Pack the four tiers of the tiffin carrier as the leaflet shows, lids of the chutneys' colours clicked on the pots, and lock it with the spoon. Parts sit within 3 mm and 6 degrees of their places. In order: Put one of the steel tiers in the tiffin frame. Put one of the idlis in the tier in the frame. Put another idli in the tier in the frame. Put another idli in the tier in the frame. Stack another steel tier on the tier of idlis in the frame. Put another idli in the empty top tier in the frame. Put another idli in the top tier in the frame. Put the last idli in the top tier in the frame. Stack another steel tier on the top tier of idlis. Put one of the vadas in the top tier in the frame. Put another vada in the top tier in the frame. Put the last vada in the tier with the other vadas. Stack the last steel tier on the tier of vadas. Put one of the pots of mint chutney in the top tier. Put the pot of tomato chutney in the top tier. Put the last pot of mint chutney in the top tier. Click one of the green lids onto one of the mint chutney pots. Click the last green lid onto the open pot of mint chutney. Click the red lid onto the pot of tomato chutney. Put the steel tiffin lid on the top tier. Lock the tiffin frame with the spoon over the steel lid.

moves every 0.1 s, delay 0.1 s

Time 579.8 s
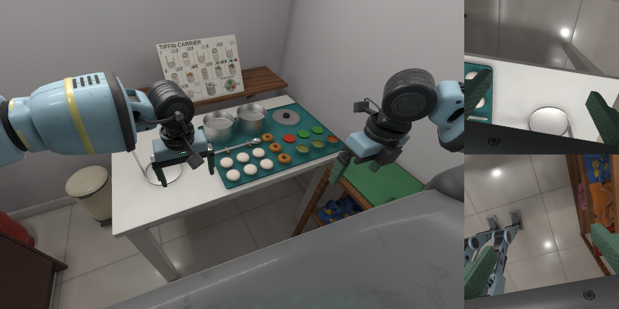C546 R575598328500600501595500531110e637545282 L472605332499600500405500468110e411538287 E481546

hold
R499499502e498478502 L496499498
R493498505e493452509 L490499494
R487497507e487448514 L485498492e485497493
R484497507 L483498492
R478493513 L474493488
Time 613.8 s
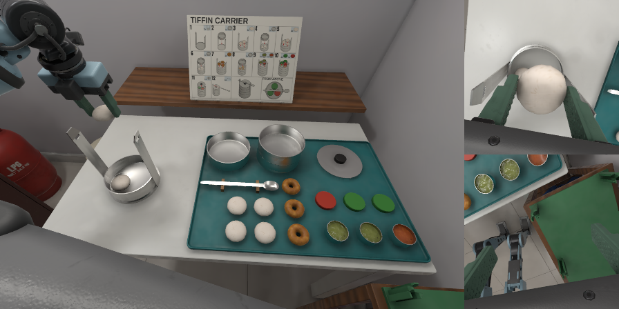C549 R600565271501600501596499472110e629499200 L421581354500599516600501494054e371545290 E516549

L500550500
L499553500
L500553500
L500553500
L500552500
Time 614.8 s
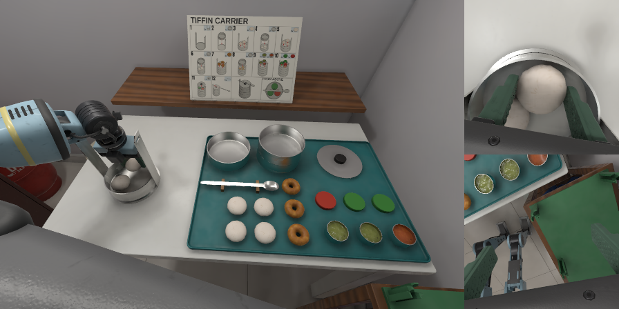C549 R600565271501600501596499472110e629499200 L421632354500599516600501494054e372558290 E516549

L500510499
L500505500
L500503500500500500508
hold
hold
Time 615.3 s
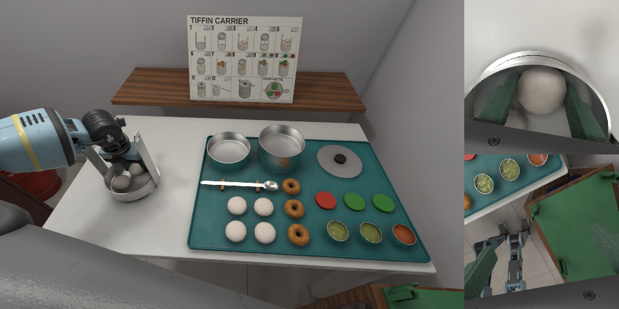C549 R600565271501600501596499472110e629499200 L421638354500599516600501494055e373560290 E516549

hold
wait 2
L500486500
L500471500
L500457500
L500450500
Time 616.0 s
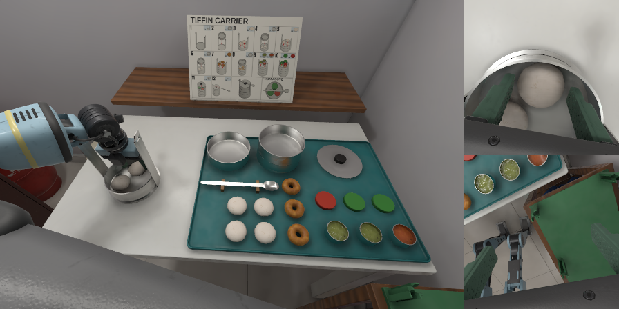C549 R600565271501600501596499472110e629499200 L421632354500599516600501494062e372558289 E516549

L500447500
L500447500
L500446501500500500500
L500446501
L502447499e501485504
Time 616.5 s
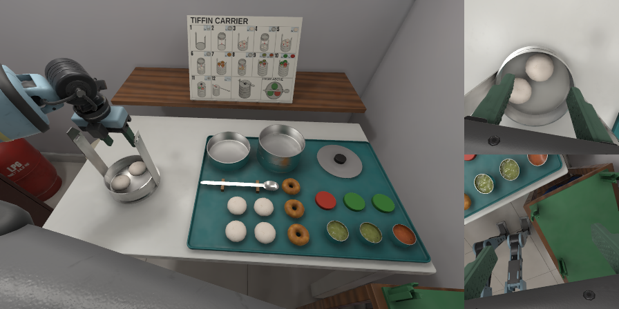C549 R600565271501600501596499472110e629499200 L421603354500599517600501494062e370550288 E516549

L507449498499500500506
L520458493498498500500
L535470487496497500500
L545485483495495500500
L549496481494494499500
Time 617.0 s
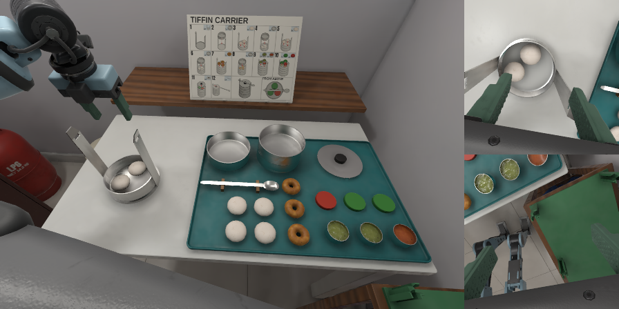C549 R600564271501600501596499472110e629499200 L429579351500599514600500496068e374544293 E516549

L550503480493494499500
L550507480493494499500
L550514481493494499500e529505522
L547520481493495499500
L544526483494495498500
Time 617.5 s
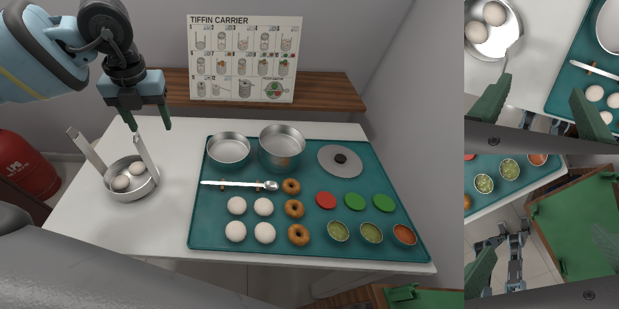C549 R600565271501600501596499472110e629499200 L456581340501600502600499507068e389546307 E516549

L542531483494494498500
L540533484494494499500
L540534484494494499500
L539534484493494499500
L540534484493494498500
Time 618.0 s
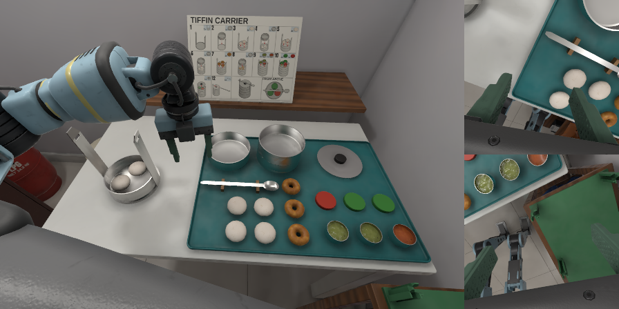C549 R600565271501600501596499472110e629499200 L477596332502600492599499517068e405555314 E516549

L540534485494494498500
L538534485494494499500
L533534487494495499500
L527534489495495499500
L517528493497496499500
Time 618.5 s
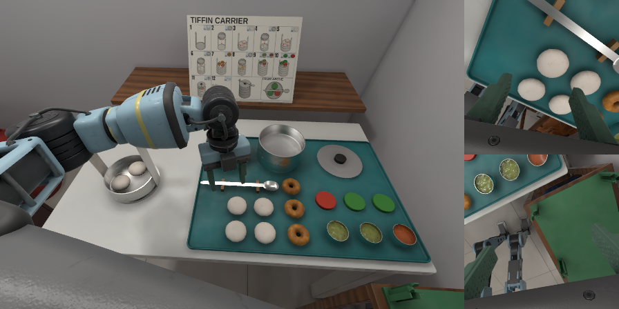C549 R600565271501600501596499472110e629499200 L499616323506598479596500529068e421567316 E516549

L507519497498498499500
L502510500
hold
L500500500
hold
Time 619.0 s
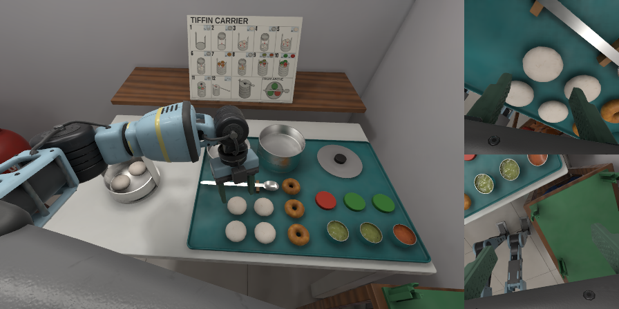C549 R600565271501600501596499472110e629499200 L504625321508597476595500532068e425572315 E516549

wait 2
L500509500
L500519500
L500526500
L500526500
L500522499
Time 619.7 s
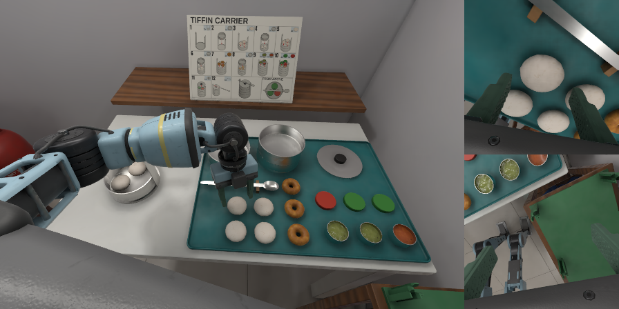C549 R600565271501600501596499472110e629499200 L504632321508597476595500532068e425575314 E516549

L500515499
L500507500
hold
hold
L500500500500500500484
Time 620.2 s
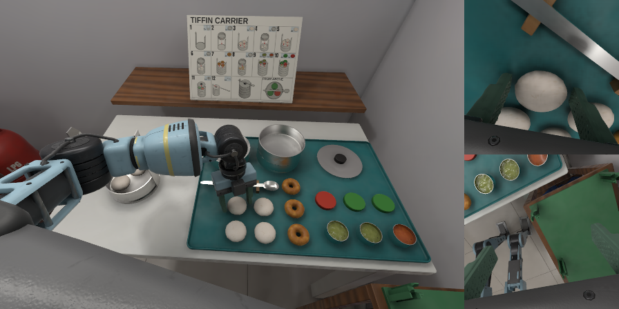C549 R600565271501600501596499472110e629499200 L504639321508597476595500532068e426578312 E516549

hold
hold
hold
hold
hold
L500486501501498501500e498490504
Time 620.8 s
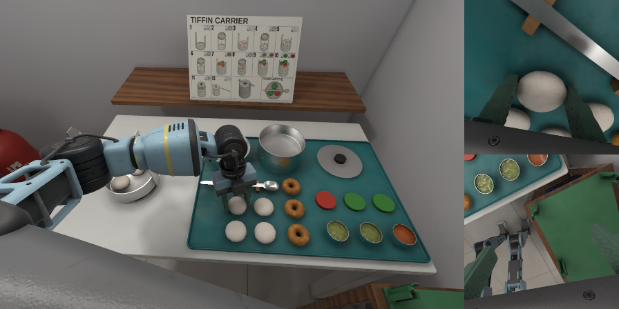C549 R600565271501600501596499472110e629499200 L504639321508597476595500532054e426578312 E516549

L500470501502496501500
L500456501503495502500
L498449501503495502500
L494445503504494502500
L488447504504494503500
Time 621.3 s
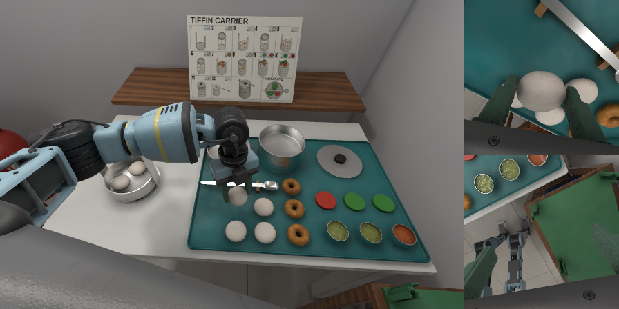C549 R600565271501600501596499472110e629499200 L504622321507598480592501538054e424570316 E516549

L480451505503494503500
L472453507503494503500
L465458509503495503500
L461462510503495503500e469475496
L458466511504494502500e463468492
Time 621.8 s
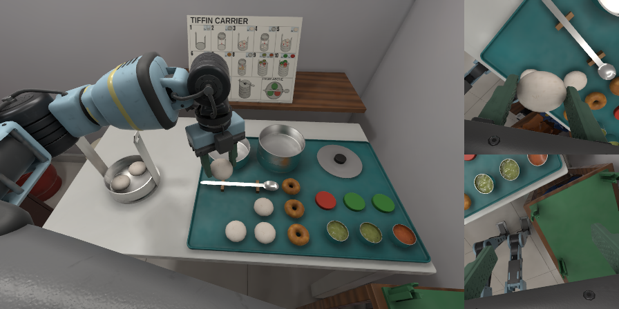C549 R600565271501600501596499472110e629499200 L491596325504599488587502549054e415557317 E516549

L456469511504494502500e464471489
L452474512503494503500e463481485
L449482512503494503500e462489481
L447489513504494503500
L446495514504494503500
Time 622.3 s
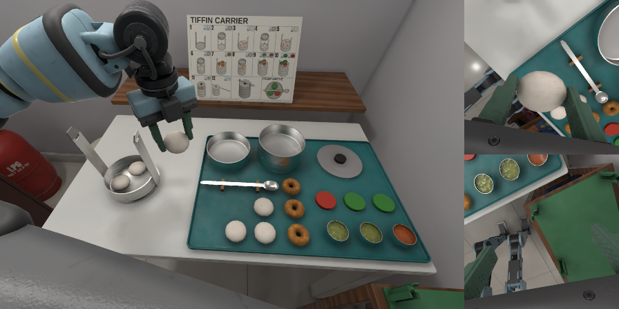C549 R600565271501600501596500472110e629499200 L467580331501600496581502558054e395545311 E516549

L445499514504494503500
L445500513504494503500
L448500512503495502500
L453500511503495502500
L465500509503496502500
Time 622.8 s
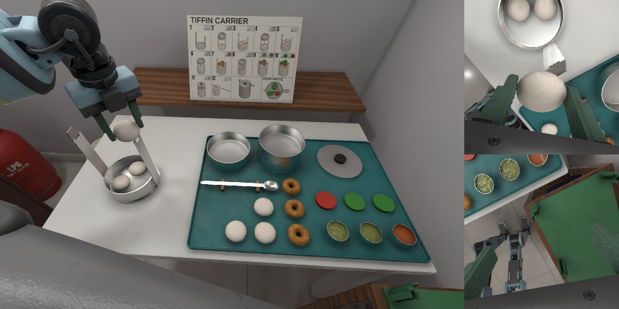C549 R600565271501600501596500472110e629499200 L438579338497600502574501567054e376543297 E516549

L478500506502497502500
L489500503
hold
hold
hold
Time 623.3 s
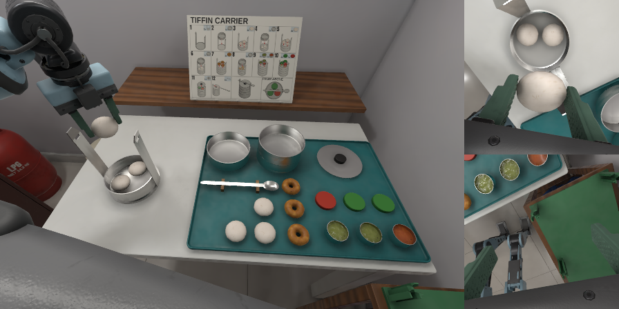C549 R600565271501600501596499472110e629499200 L426579341495600505571500570054e371543291 E516549

L502512499496500496500
L503524498492500492500
L502531498489500489500
L502533498488500488500
L503535497489500489500e498507497
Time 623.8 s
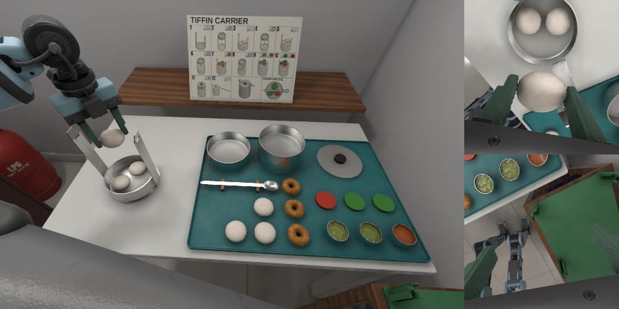C549 R600565271501600501596499472110e629499200 L427590340507599492571501570054e371546290 E516549

L503537497491500491500e499507498
L501542498495500494500
L501547499
L500550500
L500550501
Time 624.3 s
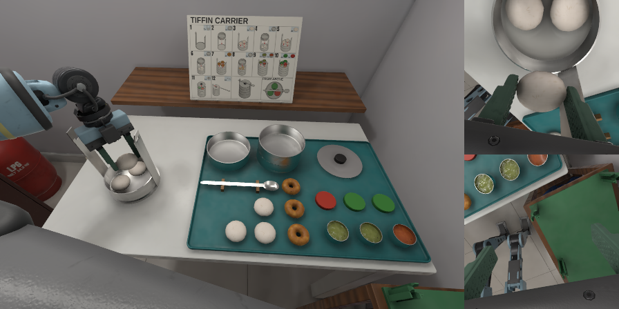C549 R600565271501600501596499472110e629499200 L428612339518597481572500570054e371551289 E516549

L500547500
L500542500
L500533500
L500522500
L500514500
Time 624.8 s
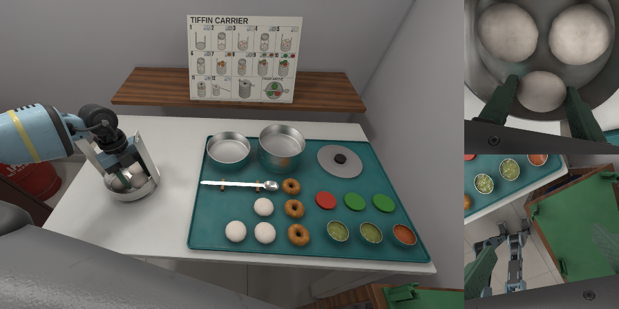C549 R600565271501600501596499472110e629499200 L428634339518597481572500570054e374559291 E516549

L500509500
L500505500
L500502500500500500508
hold
hold
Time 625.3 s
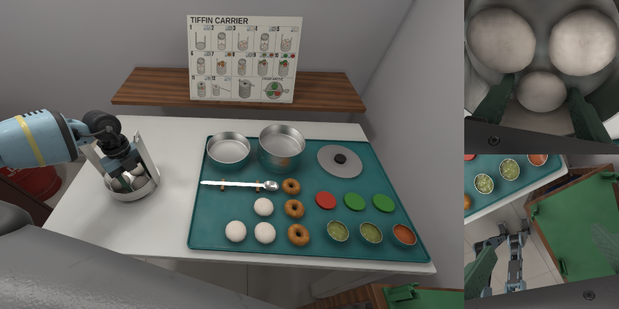C549 R600565271501600501596499472110e629499200 L428638339518597482572500570062e374560291 E516549

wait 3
L500486500
L500470500
L500456500e493482497
L500449500e493480497
L500445500
